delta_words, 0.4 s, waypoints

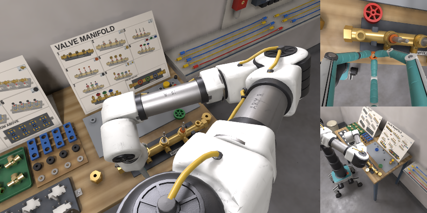R -89 705 267, 3 98 19, 99 -5 10, 10, tips 0 -13 198, 9 5 198, -10 7 199. Base. Camera 769, -3 81 59, 100 3 0

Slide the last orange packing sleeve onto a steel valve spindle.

R right 35 up 83 away 42 tipnear 3 cw 2 close 10t500509497i489497496m511489495 B500500500
